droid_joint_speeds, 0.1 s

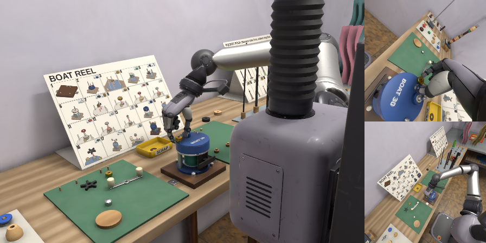R joints 138 62 52 121 -51 -53 -33, 398 -92 110, 0 -1 -100, 23 97 -1, 14, tips 13 21 104, 13 58 106, 6 37 62, -8 34 56. Torso joints 597. Base. Camera -158 409 429, 69 -64 -35, -69 -72 -5

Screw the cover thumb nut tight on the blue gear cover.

[-0.57, -0.56, 0.42, -0.77, 0.64, -1.13, -1.91, 0.83, 0.000, 0.000, 0.000, 0.000, 0.000, 0.000, 0.000, 0.000, 0.000, 0.000, 0.000, 0.000, 0.002, 0.000, 0.000, 0.00]
